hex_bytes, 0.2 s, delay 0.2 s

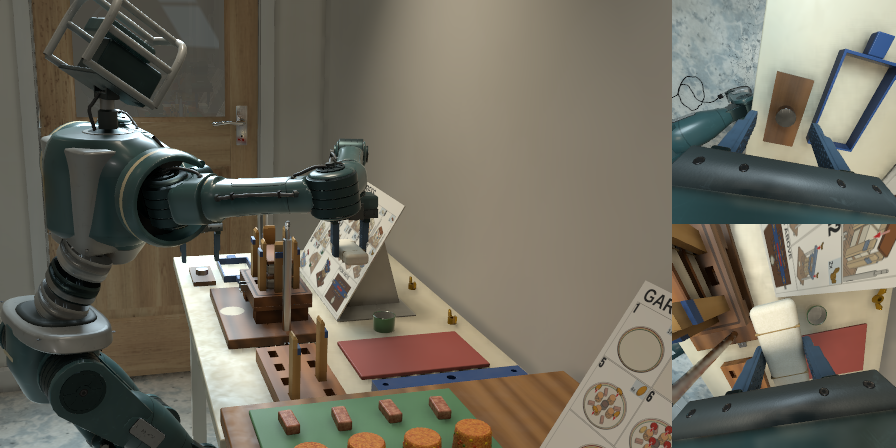R 41 471 1567, 1 100 0, 96 -1 30, 50. L -335 599 1894, 0 100 0, 96 0 28, 72. Base. Camera 658, 1 26 97, 100 -3 0

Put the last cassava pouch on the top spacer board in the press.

95D65F75B8038098039D8800800800800800800585800800800
